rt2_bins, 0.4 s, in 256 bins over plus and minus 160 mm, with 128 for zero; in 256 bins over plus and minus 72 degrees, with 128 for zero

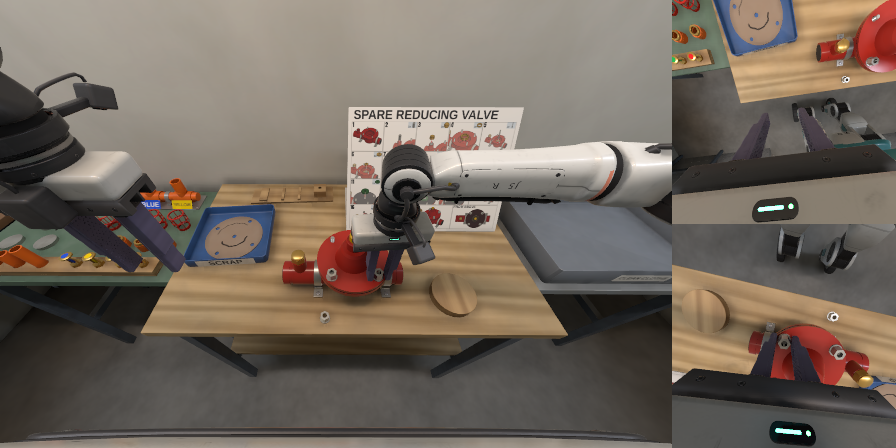R 396 -93 124, 0 0 -100, -6 100 0, 27. L 329 270 278, 0 0 -100, 0 -100 0, 55. Base. Head 0 48. Camera 149 0 559, 67 0 -74, 0 -100 0

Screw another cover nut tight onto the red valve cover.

0 128 128 129 128 128 216 201 128 128 128 128 128 128 146 128 128 128 128 128
